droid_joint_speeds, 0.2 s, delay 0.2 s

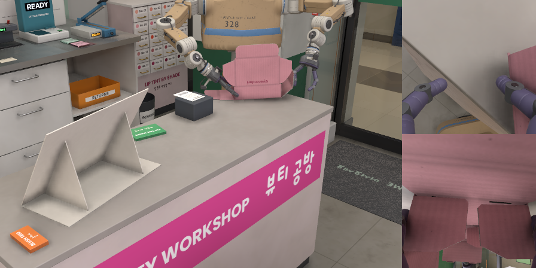R joints 76 30 -88 65 -45 32 -48, 497 -92 28, 3 80 -60, -100 2 -3, 126, tips 0 -75 145, 0 80 144. L joints 102 41 -113 97 -40 -8 -124, 540 217 57, 48 -31 -82, -6 -94 33, 58, tips 0 40 147, 0 -34 147. Torso joints 482. Base. Camera 2619 -376 775, -91 6 -41, 6 100 0

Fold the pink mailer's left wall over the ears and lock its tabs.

[0.00, 0.00, 0.00, 0.00, 0.00, 0.00, 0.00, 0.01, 0.000, 0.007, 0.002, 0.000, -0.007, 0.007, -0.23, 0.15, 0.12, -0.02, 0.38, 0.17, -0.03, 0.91, 0.000, -0.093, -0.017, 0.000, 0.113, -0.041, 0.000, 0.000, 0.000, 0.00]
